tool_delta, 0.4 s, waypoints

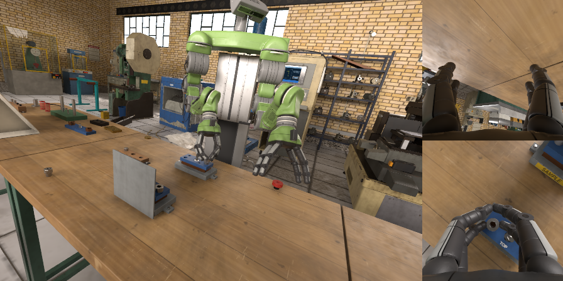R 26 294 694, 8 87 -49, -99 0 -16, 0, tips 18 -6 146, 18 7 146, -18 19 146, -18 -19 146. L 244 245 509, -5 88 -47, 98 13 15, 126, tips 18 75 147, 18 -75 147, -18 -74 147, -18 74 146. Base. Camera 375, 4 30 95, 99 -13 0

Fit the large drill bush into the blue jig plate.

R496500507t500499500i500500499m500497499r500504499 L500500500t500500500i500500500m500501500r500500500 B500500500
